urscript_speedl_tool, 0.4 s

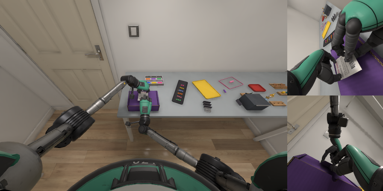R -6 535 434, -1 42 91, 4 -91 42, 9, tips 16 31 125, 21 52 126, 4 56 125, -12 53 121, -28 55 109. L 1 551 516, -4 93 38, -99 1 -12, 26, tips 15 -18 124, 15 -73 126, 6 -43 74, -10 -40 66, -22 -39 60. Base. Head 0 48. Camera 641, 0 75 66, 100 0 0

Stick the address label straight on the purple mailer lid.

speedl(in_tool([0.000, -0.004, -0.023, 0.00, 0.00, 0.00]), a=5) # right
rq_move(205) # right
set_thumb([-0.001, -0.005, -0.001]) # right
set_index([-0.001, 0.004, -0.002]) # right
set_middle([0.000, 0.002, 0.000]) # right
set_ring([0.000, 0.011, 0.001]) # right
set_little([0.001, 0.008, 0.000]) # right
speedl(in_tool([0.000, 0.000, 0.000, 0.00, 0.00, 0.00]), a=5) # left
rq_move(185) # left
set_thumb([0.000, 0.000, 0.000]) # left
set_index([-0.001, -0.003, 0.000]) # left
set_middle([0.000, 0.000, 0.000]) # left
set_ring([0.000, 0.000, 0.000]) # left
set_little([0.000, 0.000, 0.000]) # left
set_base([0.000, 0.000, 0.000])
set_head([0.00, 0.00])
